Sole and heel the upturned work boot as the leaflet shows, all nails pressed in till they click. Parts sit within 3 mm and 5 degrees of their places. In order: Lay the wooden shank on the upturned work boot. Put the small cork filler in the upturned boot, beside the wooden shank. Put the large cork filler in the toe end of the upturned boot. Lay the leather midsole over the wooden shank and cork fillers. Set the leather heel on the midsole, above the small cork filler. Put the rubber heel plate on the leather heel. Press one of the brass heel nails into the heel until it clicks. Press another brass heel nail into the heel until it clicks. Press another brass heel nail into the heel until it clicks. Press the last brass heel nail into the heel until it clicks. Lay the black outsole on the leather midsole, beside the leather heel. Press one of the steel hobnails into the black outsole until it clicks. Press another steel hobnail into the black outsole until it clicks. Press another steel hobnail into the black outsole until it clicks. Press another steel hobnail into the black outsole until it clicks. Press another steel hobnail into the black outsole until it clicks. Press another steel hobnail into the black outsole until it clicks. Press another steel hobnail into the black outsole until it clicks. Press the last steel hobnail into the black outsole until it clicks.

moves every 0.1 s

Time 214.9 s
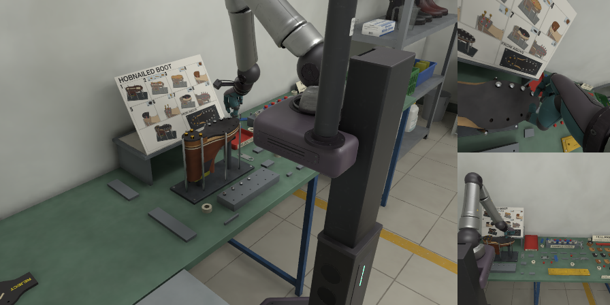C530 R499652583499600503460497591008t518530606i518564608m507543570r490541560l478540555e503519529

R514508432500490500500m499500504r500498504l501499504e482504481
R514509431500489500500m500500503l501499504e480509483
R512508435500490500500m500500502r500499503e481510484
R509506443500491500500r500500502l500500501e482510485
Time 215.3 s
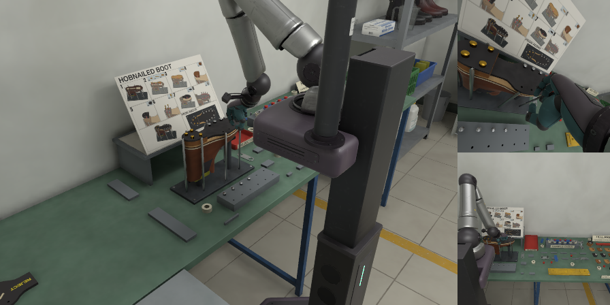C530 R503654561499600503449496586008t518530606i518564608m506543574r490539564l479539559e497521523

R505504456500494501500e485509487
R502505468499495501500r500501501e486510489
R497516473499495500500r500501501e481523493
R493531473499493500500
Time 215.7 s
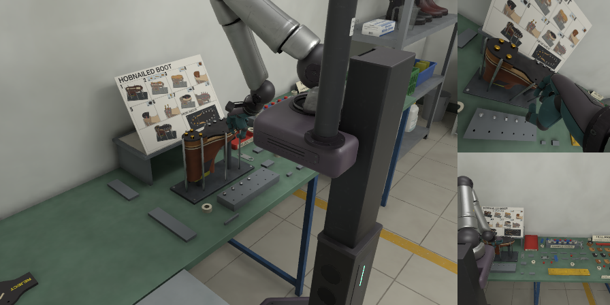C530 R503657549498600503444497583008t518530606i518564608m506543574r490540566l479539560e491525518

R489547472500492500500
R487558473500491500500
R486564474500490500500
R486566475500489500500
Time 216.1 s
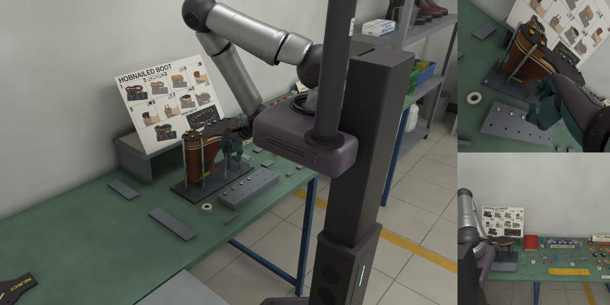C530 R499676540498600503435497576008t518530606i518564608m506543574r490540566l479539560e480546518

R487565475500489501500e477574489
R487562477500490501500e483567487
R490551481500492501500
R492538486500494500500
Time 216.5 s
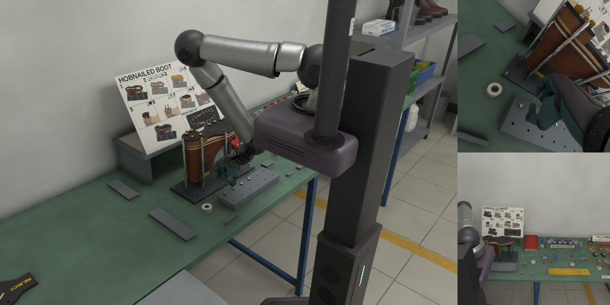C530 R494696533497600502427496568008t518530606i518564608m506543574r490540566l479539560e474569515

R496522492
hold
hold
hold
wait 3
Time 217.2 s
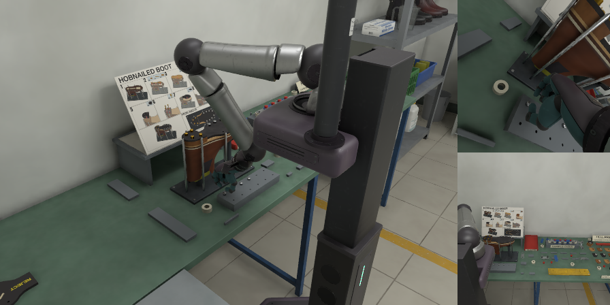C530 R493700531498600502426497567008t518530606i518564608m506543574r490540566l479539560e473574513

R502506500
R502511500
R502514500
R502513500t500505500i501495500
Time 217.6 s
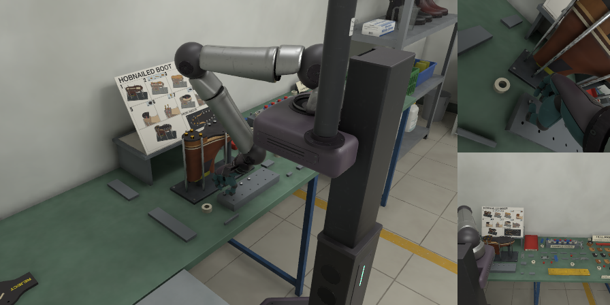C530 R494703531498600502426497567008t518531606i518564608m506543574r490540566l479539560e473577514

R501509500
Ri500495500
R501502500t500497500i500495500
Ri500495500
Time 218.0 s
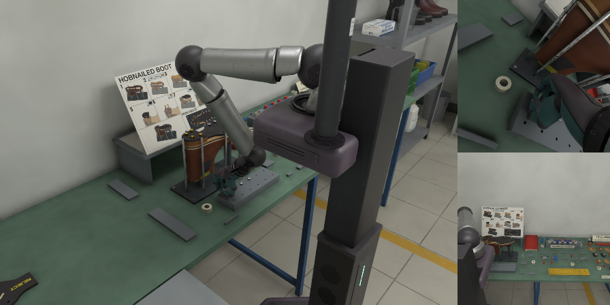C530 R494705531498600502426497567002t518533606i518557608m506543574r490540566l479539560e473580514

Ri500497500
Rt500501500i500499499r500500499l500500499
Rm500500497r500500497l500500498
Rt500503499i500499499l501500497
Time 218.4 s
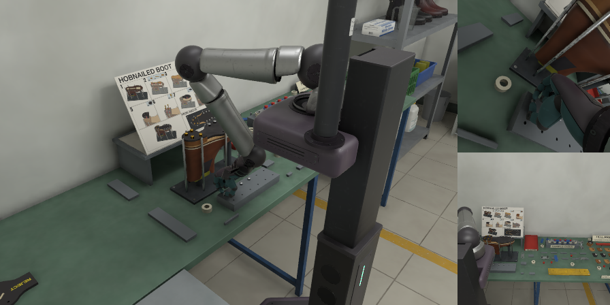C530 R494705531498600502426497567002t517533606i519556608m506544572r490540564l479539558e473580514

Ri500498499m500500497r500500497
R501498500m500500497r500501498l500501498
R501486500
R501470500r499501499l500501499
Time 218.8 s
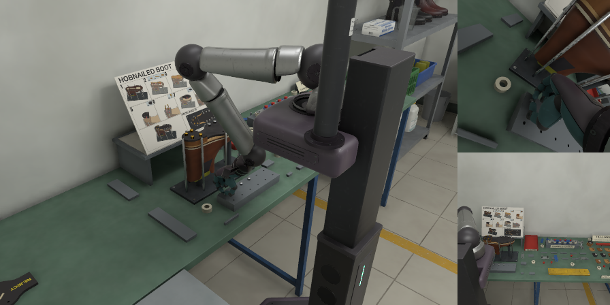C530 R493703532498600502426497567001t518534606i519556608m506544569r490541562l479540556e473579514

R501450501
R501437501500498501500
R502429504500495500500e509428494
R502427507500492500500
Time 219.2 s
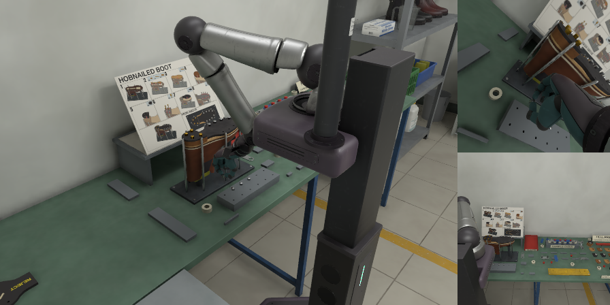C530 R493683532497600503424496564001t518534606i519556608m506544569r490541561l479540555e474560513

R502427508500490500500
R501427510500490500500t500502499i501496498m500500499r500500499l500500499
R501430516499489500500m500501498r500500498
R501435525499489500500t500503499r500501498l500500498e553419502
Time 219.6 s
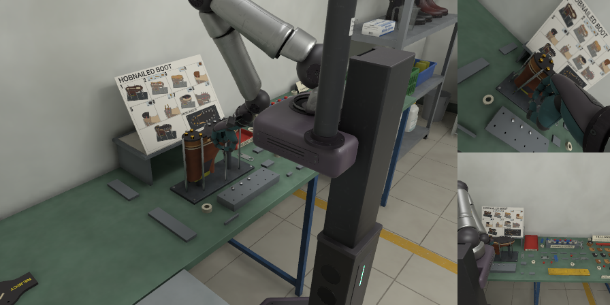C530 R493659536497600502416497555001t518534606i519556608m506544567r490541560l478540555e484532512

R501450541500489501500m500500498
R500467556500489500500t500502499i500497499m500500499
R500487566500489500500m500500501r500500501l501500501
R500502567500490500500
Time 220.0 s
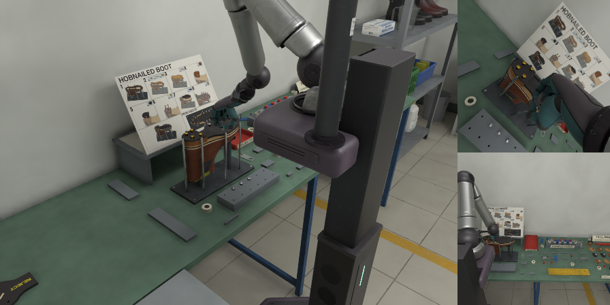C530 R492649554497600501410496544001t517534607i519556608m506544567r490542560l478540554e499516519

R501513553500492500500
R501518535500494500500
R501514517500496500500
Rt500503498i501496498
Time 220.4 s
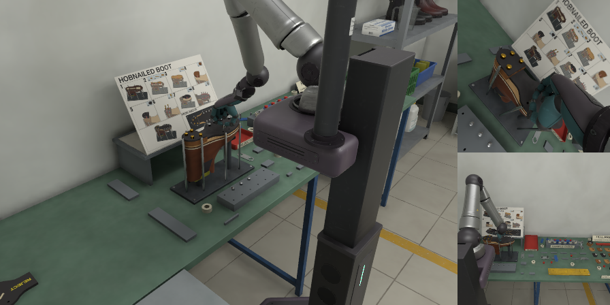C530 R492654566497600501407497538001t517534607i519556608m506544567r490542560l479540554e501522530

hold
hold
R501501499t500502499
R501503499
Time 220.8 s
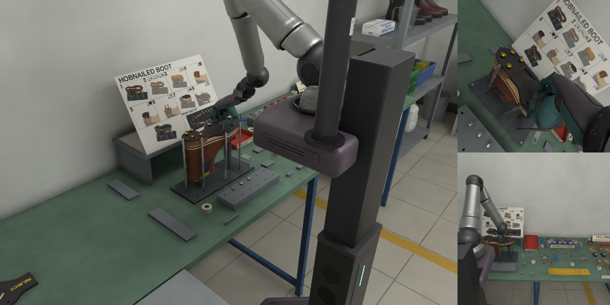C530 R492654566497600501407497538001t517534607i519556608m506544567r490542560l479540554e500523531

R501505499
R501505500
R501504500
R500503500e495505499
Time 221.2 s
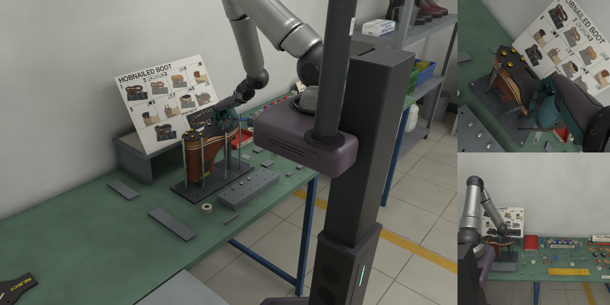C530 R492656566497600501407497538001t517534607i519556608m506544567r490542560l479540554e500525532

hold
hold
R501501499
Rt500503498
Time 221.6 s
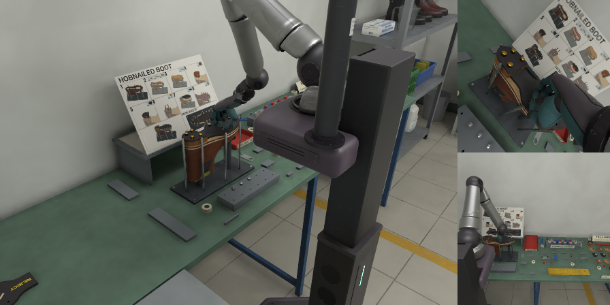C530 R492656566497600501407497538001t517534606i519556608m506544567r490542560l479540554e499525531

Rr500500499
Rt501504498m500500499l500500499
Rt502510495i502489495
Rt503519489i504482488
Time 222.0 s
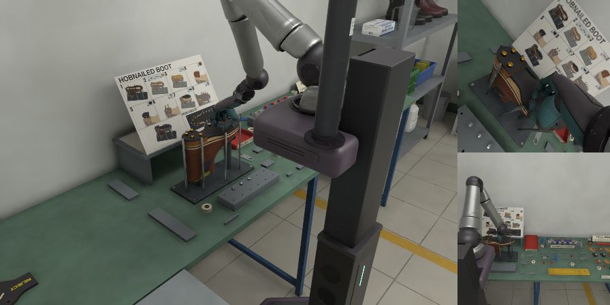C530 R492656566497600501407497538001t518534606i520556608m506544567r490542559l478540554e499525531

R501502499t503524484i504478483m500500499r500500499l500501499
R502504499i504477483m500500498r500501498
R502506499t504525483i505477482r500501498l500501498
R502508499i506476481m500501498r500501498
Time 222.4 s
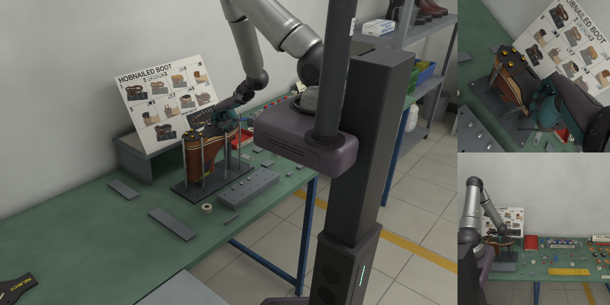C530 R492657566497600501407496538001t516534607i519556609m506544565r490543557l478542552e498526532

R502510499t505526482
R502512499
R503514498
R503516498
